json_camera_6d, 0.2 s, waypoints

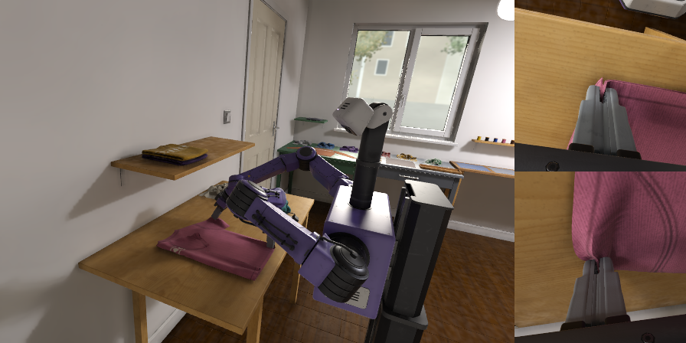R -200 211 1318, -53 74 42, -37 24 -90, 3. L 56 299 1146, -5 93 36, -38 32 -87, 4. Base. Camera 638, 7 -95 -29
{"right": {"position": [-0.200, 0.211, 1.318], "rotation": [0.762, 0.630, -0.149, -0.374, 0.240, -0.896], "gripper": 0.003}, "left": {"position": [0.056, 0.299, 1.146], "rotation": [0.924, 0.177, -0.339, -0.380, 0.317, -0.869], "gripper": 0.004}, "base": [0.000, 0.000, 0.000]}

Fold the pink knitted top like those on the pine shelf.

{"right": {"position": [-0.205, 0.192, 1.293], "rotation": [0.763, 0.629, -0.148, -0.373, 0.241, -0.896], "gripper": 0.001}, "left": {"position": [0.055, 0.290, 1.136], "rotation": [0.924, 0.178, -0.339, -0.383, 0.413, -0.827], "gripper": 0.001}, "base": [0.000, 0.000, 0.000]}
